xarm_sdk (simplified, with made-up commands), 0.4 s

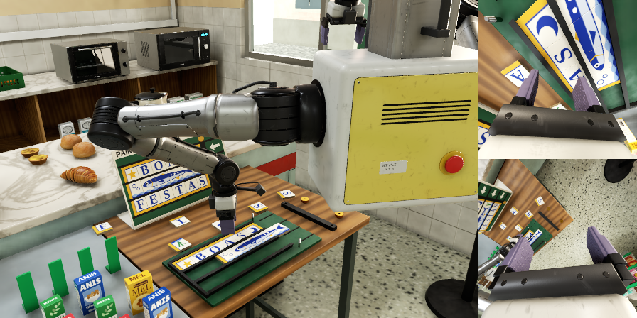R 507 -60 544, 21 0 -98, 0 -100 0, 94. L 309 311 59, -1 -7 -100, -99 15 0, 61. Base. Camera -724 388 697, 92 -10 -39, -12 -99 -2
right.set_servo_cartesian([507.2, -59.8, 544.0, -179.9, -11.9, 0.1])
right.set_gripper_position(850)
left.set_servo_cartesian([309.4, 310.6, 59.5, 179.9, -3.8, -98.8])
left.set_gripper_position(548)
base.move(0.0, 0.0, 0.0)

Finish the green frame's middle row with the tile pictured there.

right.set_servo_cartesian([507.1, -59.7, 544.0, -180.0, -11.8, 0.1])
left.set_servo_cartesian([302.4, 421.1, 55.1, 179.6, -1.0, -132.4])
base.move(0.0, -0.1, 0.0)
